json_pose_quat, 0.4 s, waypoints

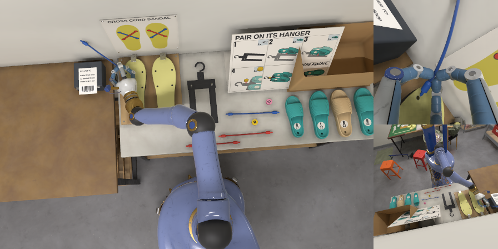R 793 113 841, 99 1 -17, 7 -93 37, 4, tips 0 -13 133, 7 5 132, -7 5 132. Base. Camera 230 20 2160, 16 -6 -98, -37 -93 -1
{"arm": {"position": [0.793, 0.113, 0.841], "rotation": [0.119, 0.749, 0.149, 0.635], "gripper": 0.004, "thumb": [0.000, -0.013, 0.133], "index": [0.007, 0.005, 0.132], "middle": [-0.007, 0.005, 0.132]}, "base": [0.000, 0.000, 0.000]}

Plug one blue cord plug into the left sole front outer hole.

{"arm": {"position": [0.793, 0.110, 0.832], "gripper": 0.000, "thumb": [0.000, -0.010, 0.131], "index": [0.004, 0.002, 0.130], "middle": [-0.005, 0.003, 0.130]}}
